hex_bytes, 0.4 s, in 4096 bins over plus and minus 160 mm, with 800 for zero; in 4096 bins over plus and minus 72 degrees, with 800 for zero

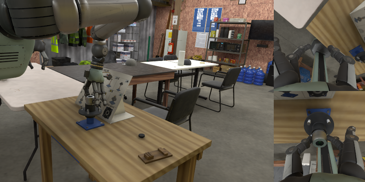R -200 325 977, -14 98 -15, 72 0 -70, 35, tips 0 -27 144, 23 83 144, 0 26 146, -23 80 144. L -539 224 1183, -1 100 -1, 99 1 -11, 47, tips 0 33 145, 23 -102 129, 0 -32 147, -23 -102 129. Base. Camera 459, 2 27 96, 100 -6 0

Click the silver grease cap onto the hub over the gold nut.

8288028D3800800800D748008008008008008008008008008008008007FC7FB7FE8008008009E8800800800800800800800800800800800800800800800
